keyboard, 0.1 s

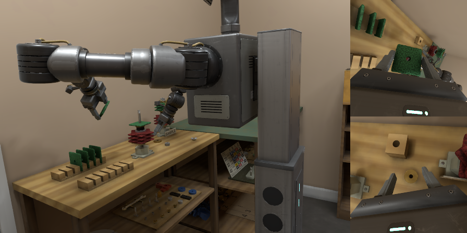R -123 360 1457, -56 82 14, 24 0 97, 68. L -320 169 1131, 7 73 68, 32 -67 67, 71. Base. Camera 418, -1 19 98, 100 6 0

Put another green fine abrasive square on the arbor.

L> d20 r6 w13 i1 e5 j8 x1
